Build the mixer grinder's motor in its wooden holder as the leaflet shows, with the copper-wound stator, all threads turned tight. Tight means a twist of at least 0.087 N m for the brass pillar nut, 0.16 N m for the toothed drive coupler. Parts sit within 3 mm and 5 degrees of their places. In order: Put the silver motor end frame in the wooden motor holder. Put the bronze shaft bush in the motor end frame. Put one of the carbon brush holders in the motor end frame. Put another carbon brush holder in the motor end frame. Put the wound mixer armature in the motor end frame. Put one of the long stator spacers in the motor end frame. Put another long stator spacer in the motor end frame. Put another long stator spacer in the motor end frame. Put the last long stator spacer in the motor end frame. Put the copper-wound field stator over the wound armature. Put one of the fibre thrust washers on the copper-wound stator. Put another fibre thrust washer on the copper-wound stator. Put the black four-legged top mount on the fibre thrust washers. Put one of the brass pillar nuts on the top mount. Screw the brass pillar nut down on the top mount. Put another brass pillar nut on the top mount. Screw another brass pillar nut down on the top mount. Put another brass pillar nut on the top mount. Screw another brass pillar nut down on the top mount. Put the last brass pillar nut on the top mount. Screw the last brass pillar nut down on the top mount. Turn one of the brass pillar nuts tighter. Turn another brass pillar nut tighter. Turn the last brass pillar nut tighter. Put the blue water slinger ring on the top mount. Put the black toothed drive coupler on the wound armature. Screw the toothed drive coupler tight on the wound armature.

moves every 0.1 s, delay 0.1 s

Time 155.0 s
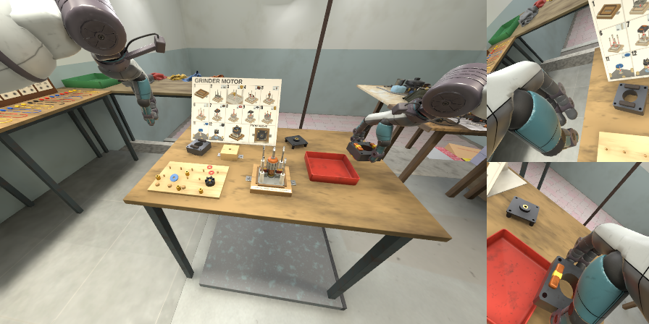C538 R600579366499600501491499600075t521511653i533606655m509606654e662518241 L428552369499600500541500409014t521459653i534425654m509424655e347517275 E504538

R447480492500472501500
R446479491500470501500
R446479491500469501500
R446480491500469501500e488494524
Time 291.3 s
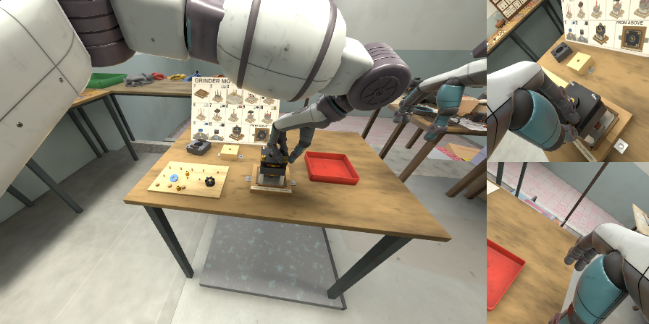C538 R621553354499600499512501599090t522503653i534613655m509613654e666519226 L532572344500600500585501447002t521453653i534433654m509430654e445494321 E504538

L500499500500502500500
L500500499500521500500t501495499i500503499m500502499e485496498
L499500499500543500500e465494496
L498499498500554500500m500503499e449497495
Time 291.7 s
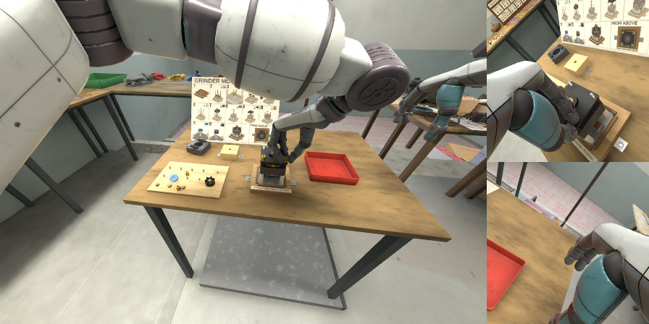C538 R621553354499600499512501599090t522503653i534613655m509613654e666519226 L532572344499600500572501431001t521452653i534433654m509430654e438493320 E504538

L497499499500557499500t501494498i499503499e440504494
L497500499500558499500t500493498m500504499
L497500499500557499500i499504499e433519492
L497500500499553498500t500492498i499505499
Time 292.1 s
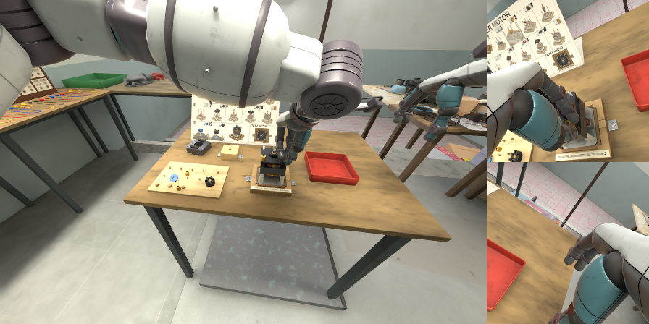C538 R621553355499600499512501599090t522503653i534613655m509613654e666519226 L531572344498600500497500400000t522452653i534432654m509431654e414497317 E504538

L497500500499549498500m499504498e448519489
L497500501499545498500i498506498m499505498e459514489
L498499501499540498500
L498500502499536498500
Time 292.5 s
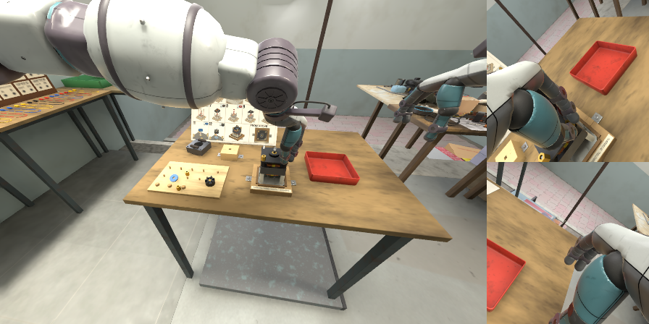C538 R621553355499600499512501599090t522503653i534613655m509613654e666519226 L530572344498600501434499425000t522451653i534432655m509431654e397504314 E504538

L498500502499535498500e484524500
L498500502499535499500t501492497e492520502
L499500502499534499500e497519504
L499500503499533499500
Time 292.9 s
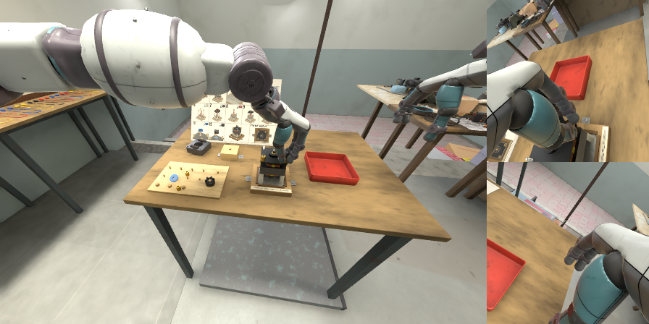C538 R621553355499600499512501599090t522503653i534613655m509613654e666519226 L530572344499600501405499468000t521451653i534432655m508431654e393512315 E504538

L499500503499535500500
L499500503498538500500e518532515
L500500503498540500500
L500500503499544501500
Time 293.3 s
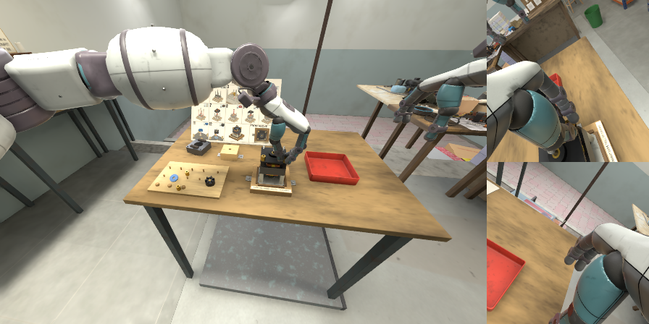C538 R621553355499600499512501599090t522503653i534613655m509613654e666519226 L530573345500600501402500520000t522451652i534432655m508431654e399525320 E504538

L500500503499548501500e544523519
L501500503499553501500e553512518
L502500502499556501500
L502500502499557502500t500494498e565504514
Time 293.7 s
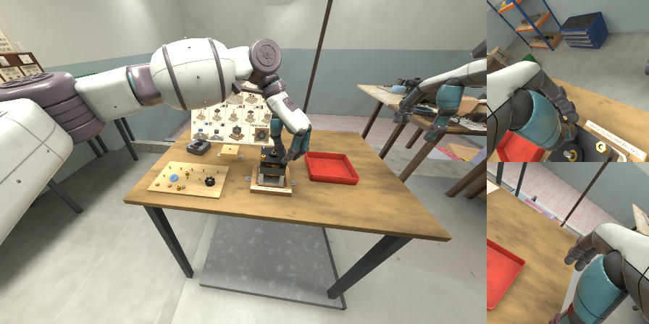C538 R621553354500600499512501599090t522503653i534613655m509613654e666519226 L530572346501600501440500580000t522450652i534432655m508431655e419533327 E504538

L502501501500557502500i498508497e563498510
L503500500500556502500t501493498i499507498m500505498e557477504
L503500500500554503500e551452497
L502500500501538503500e536455495
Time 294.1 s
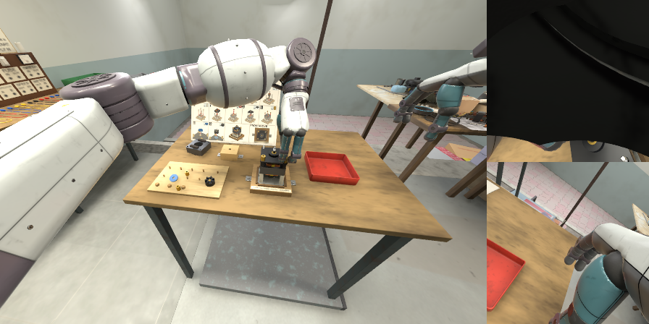C538 R621553354500600499512501599090t522503653i534613655m509613654e666519226 L531572346502600500517500599000t522451652i534432655m508431654e441524329 E504538

L501499500501517502500
hold
L499500501
Li498506498
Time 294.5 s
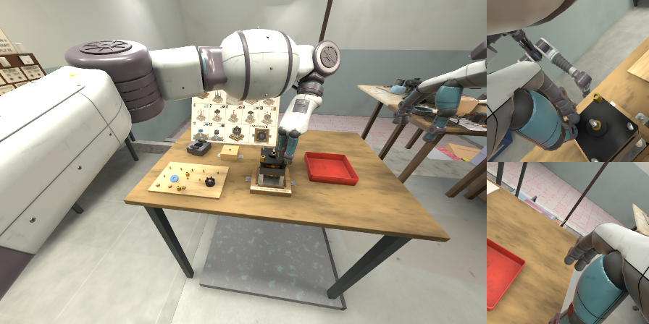C538 R621554355499600499512501599090t522503653i534613655m509613654e666519226 L532573346500600500541500591000t523451653i535433655m508432654e445520329 E504538

Lt500495498i498504498m500502499
Lt499501500i499498499m501497500
Lt499508500i500493499m501493500
Lt499509501i500492500m501492500
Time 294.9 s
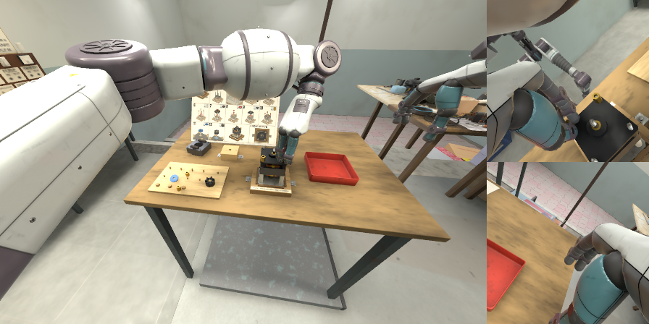C538 R621554355499600499512501599090t522503653i534613655m509613654e666519226 L532573346500600500541500591001t522452653i534431655m509431654e445520329 E504538

Lt499508501i500493500m500492501
L499500500i499497500m500494500
Lt500501500m500497500
Li500501500m500501500
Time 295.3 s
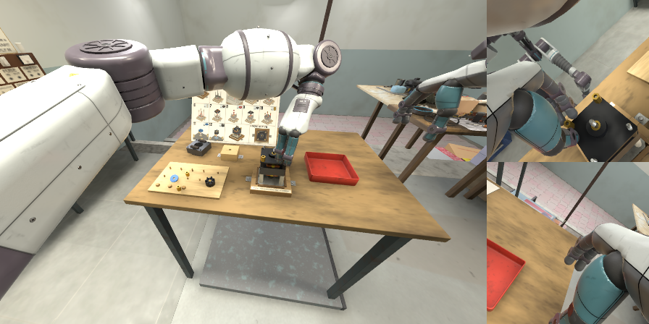C538 R621554355499600499512501599090t522503653i534613655m509613654e666519227 L532573346500600500541500591017t521460653i534423655m509422654e445520329 E504538

Re500500499 L500495500t500502500i500499500m500500501e501489498
L500488500500499500500e502476495
L496476500500490500500i500498500m500499500e493474494
L490467501500478500500e479478494
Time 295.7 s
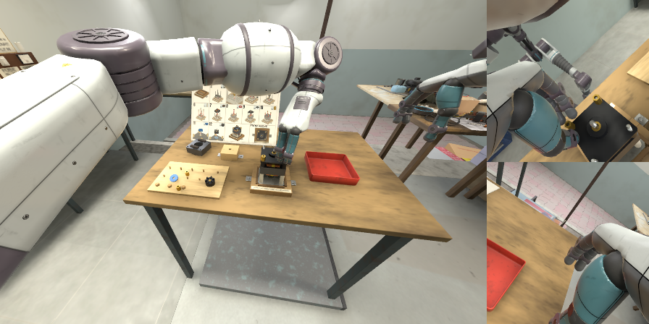C538 R621554355499600499512501599090t522503653i534613655m509613654e666519226 L531569346499600500539500592019t521462653i533423654m509422655e444512327 E504538

L480473503500469500500e462485494
L472485505500465499500e448498495
L468498505499462499500e439508494
L469505505499462499500e439505490
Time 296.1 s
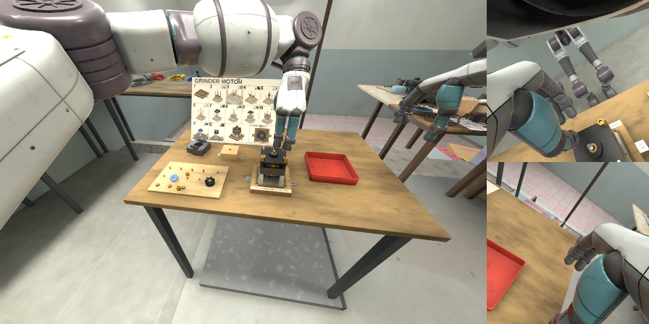C538 R621553354499600499512501599090t522503653i534613655m509613654e666519226 L523560347499600501495499600020t521462653i534422655m509422655e425509324 E504538

L472507504499462499500e440502486
L474507503499462499500e442501483
L475507503500462499500e443499479
L475508503500462499500e446496476
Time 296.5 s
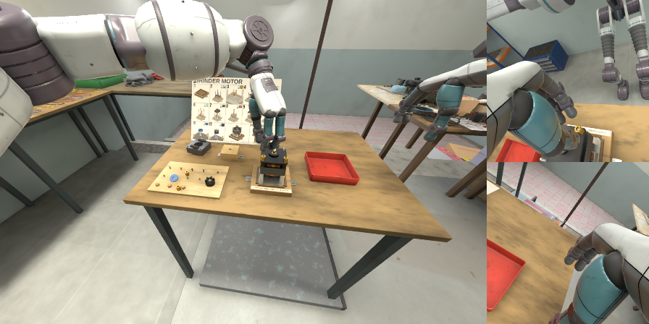C538 R621553355499600499512501599090t522503653i534613655m509613654e666519226 L511563349499600500443499582020t521462653i534422655m509422655e402508317 E504538

L476507503500462499500e447499474
L477506503500462499500e451502474
L478507502500462499500e454497471
L479506502500462499500e458495470
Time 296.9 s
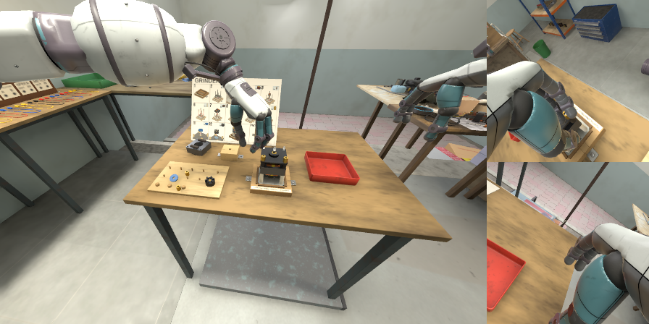C538 R621553354499600499512501599090t522503653i534613655m509613654e666519226 L502566351498600500408498540020t521462653i534422655m509422655e382507306 E504538

L479506502501463499500e460499470
L479507502501463499500e463507473
L479506502501462499500e466512475
L479506502501462499500e473504476
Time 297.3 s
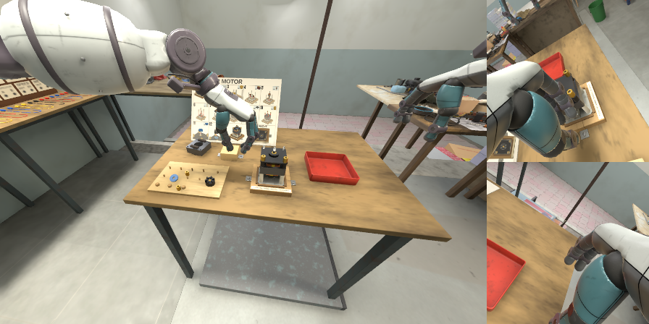C538 R621553355499600499512501599090t522503653i534613655m509613654e666519226 L493568352498600500401498486020t521462653i534422655m509422655e367508295 E504538

L480506502501462499500
L481505502501463499500
L481506501501463500500e487503487
L480507502501462501500e489519496
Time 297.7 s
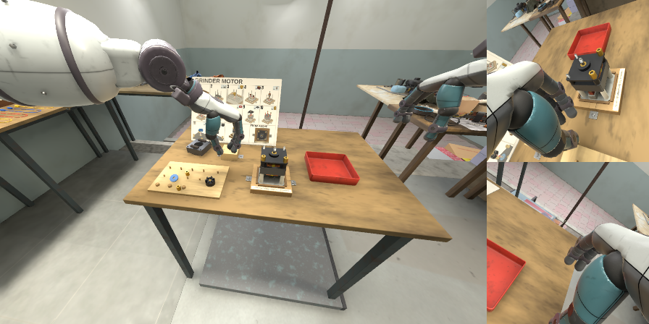C538 R621553355499600499512501599090t522503653i534613655m509613654e666519226 L484571353500600499423499436020t521462653i534422655m509422655e360507287 E504538

L479508504501462501500e493524502
L479507505501462500500
L479507503501462500500
L479506502501462501500
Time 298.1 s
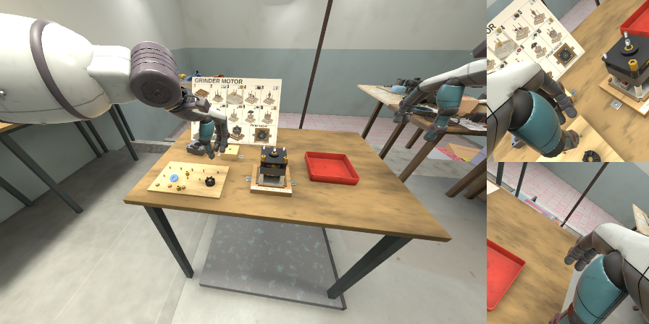C538 R621553354499600499512501599090t522503653i534613655m509613654e666519226 L476574354501600499468500405020t521462653i534422655m509422655e358513287 E504538

L478507503500462502500e512491510
L478508504500462502500e516489513
L477508505500462502500e516492514
L475508505500462502500e516494514
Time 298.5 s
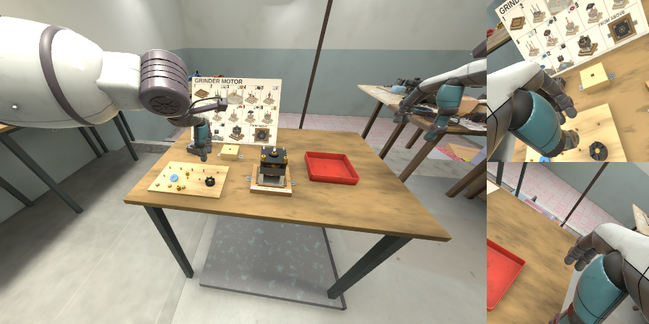C538 R621553355499600499512501599090t522503653i534613655m509613654e666519226 L466577356501600500522499402020t521462653i534422655m509422655e362510292 E504538

L473509504500462502500e514496513
L471509505500462502500e514499513
L472516505500463502500e516496513
L474523505500465502500e515499513
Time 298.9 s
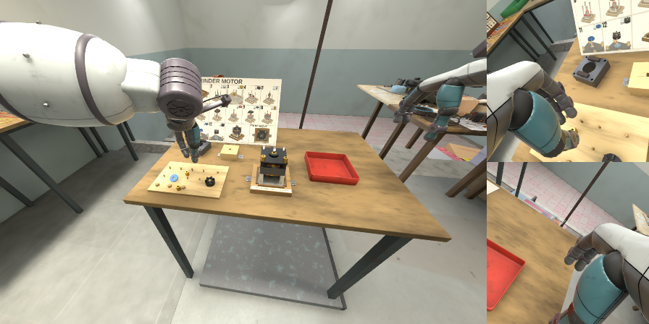C538 R621553355499600499512501599090t522503653i534613655m509613654e666519226 L454580358501600500570499428020t521462653i534422655m509422655e367509296 E504538

L483524503500473502500e513504513
L491521502500483501500
L498513500500491501500
L499506499
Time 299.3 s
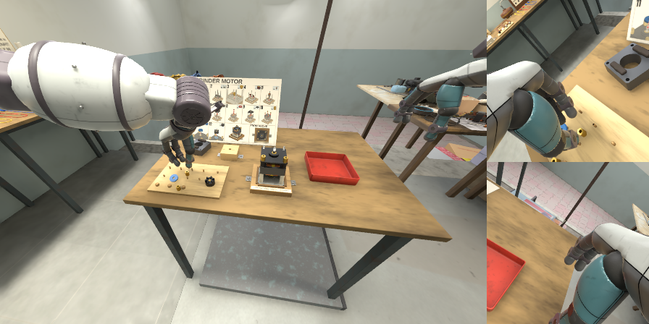C538 R621553354499600499512501599090t522503653i534613655m509613654e666519226 L448590359501600500590500456020t521462653i534422655m509422655e371512300 E504538

L500501500
hold
hold
L500504501
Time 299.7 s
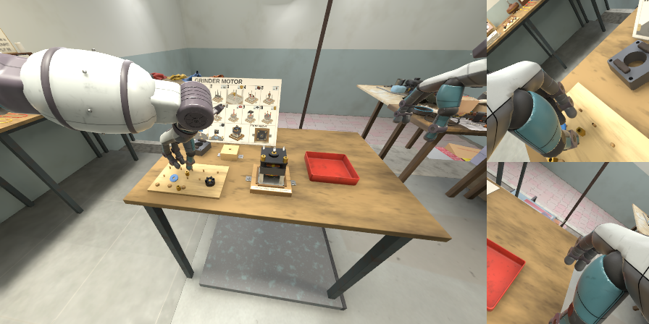C538 R621553355499600499512501599090t522503653i534613655m509613654e666519226 L448590359500600500590500457020t521462653i534422655m509422655e371512300 E504538

L501509501
L501515502
L501519502
L501518501e505506505
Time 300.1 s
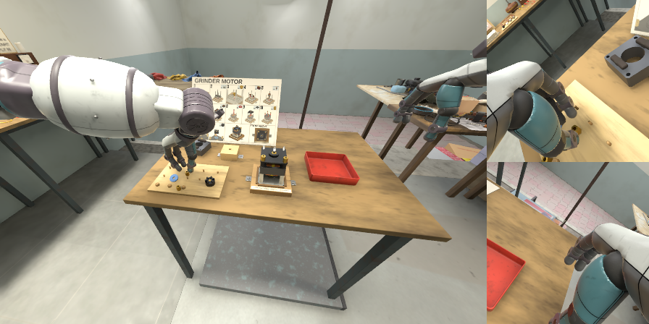C538 R621553355499600499512501599090t522503653i534613655m509613654e666519226 L448596359500600500590500457020t521462653i534422655m509422655e372515302 E504538

L500514500
L500507500500500500500
L500503500
hold
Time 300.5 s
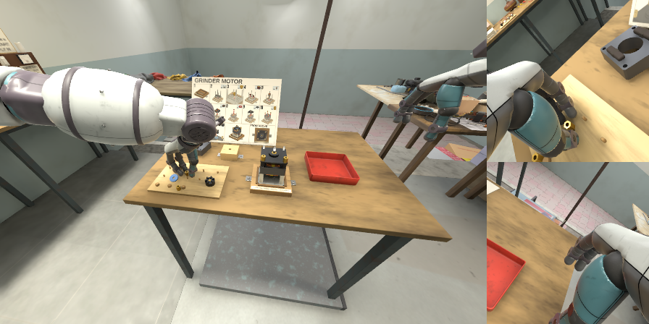C538 R621553354499600499512501599090t522503653i534613655m509613654e666519226 L448600360499600500590500457020t521462653i534422655m509422655e373516303 E504538

Lt500499500i500501500m500501500
Lt500495500i500504500m500505500
Lt500494500i500505500
Li500505500m500505500
Lt500494500i500505500m500506500
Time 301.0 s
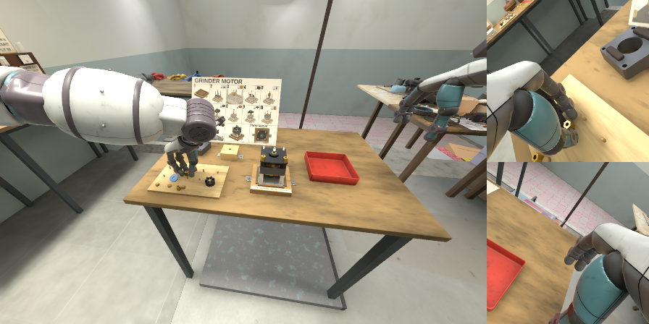C538 R621553354499600499512501599090t522503653i534613655m509613654e666519226 L449599360500600500590500457011t521457654i534426655m509426655e373516303 E504538

Lt500495500i500505500
Lt500494500i500505500m500506500
Lt500493500i500506500m500506500
Lt500497498i500501499m500501499
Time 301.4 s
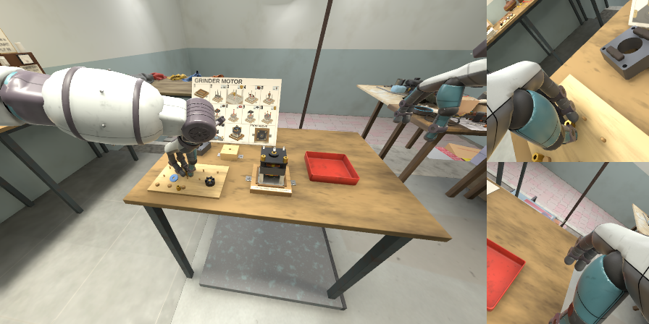C538 R621553354499600499512501599090t522503653i534613655m509613654e666519226 L449599360500600500590500457002t521454654i534431655m509432655e373516303 E504538

Lt501493497i499502498m500501498
Lt501490496i499503498m499503497
Lt501490497
hold
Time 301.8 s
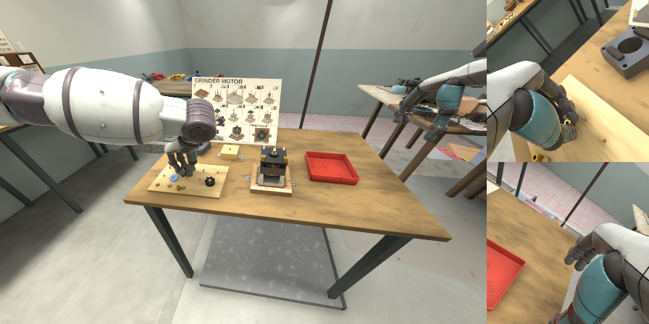C538 R621553354499600499512501599090t522503653i534613655m509613654e666519226 L448600360500600500590500457000t521452653i534431655m509433654e373516303 E504538

Li498505498
hold
hold
L500493500
